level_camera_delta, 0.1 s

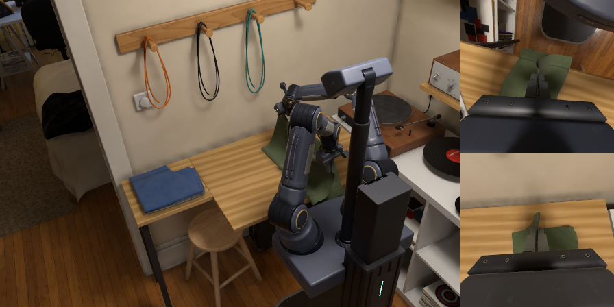R 153 1192 1795, -19 81 55, 91 -6 40, 3. L 321 1256 1438, 7 100 7, -84 10 -53, 4. Base. Camera 2173, -5 62 78, 100 9 0

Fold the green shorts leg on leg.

R500500500500500500498 L500500500500500500502 B500500500
